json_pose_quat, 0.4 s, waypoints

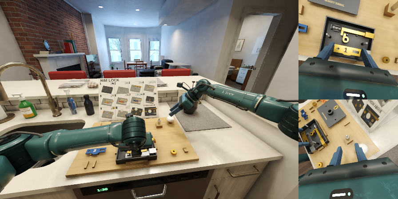R 619 -202 1047, 25 61 -76, 92 -39 0, 39. L 456 0 982, 50 0 -86, 0 -100 0, 83. Base. Camera 121 -12 1359, 90 -11 -41, -13 -99 0
{"right": {"position": [0.619, -0.202, 1.047], "rotation": [0.196, -0.780, -0.518, -0.290], "gripper": 0.039}, "left": {"position": [0.456, 0.000, 0.982], "rotation": [0.001, 0.966, 0.002, 0.260], "gripper": 0.083}, "base": [0.000, 0.000, 0.000]}

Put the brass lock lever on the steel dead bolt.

{"left": {"position": [0.458, 0.003, 0.966], "gripper": 0.074}}
